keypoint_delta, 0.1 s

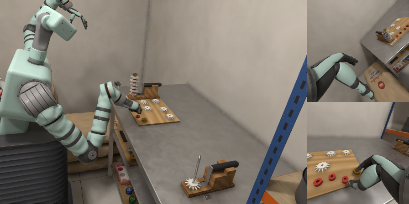R -27 557 1043, 21 79 57, 94 0 -34, 17, tips 13 19 104, 13 60 105, 5 37 62. L -445 246 1482, 0 100 0, -92 0 -38, 81, tips 13 10 103, 18 -89 104, 3 -89 105. Base. Camera 619, 5 43 90, 99 -11 0

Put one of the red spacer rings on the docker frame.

R502503504495500501503500498t500500500i500500500m500500500 L500500500 B500500500
